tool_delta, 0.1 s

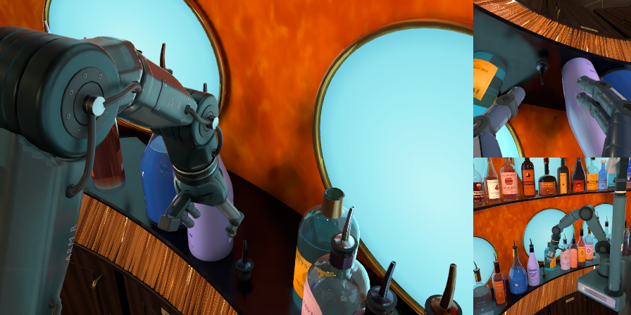R -40 527 577, 10 97 22, -89 -1 45, 51, tips 0 -35 122, 10 31 123, -10 31 123. Camera 706, 0 57 82, 100 0 0

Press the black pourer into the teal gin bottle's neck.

R477488540499495493497t500502500i500501500m500501500
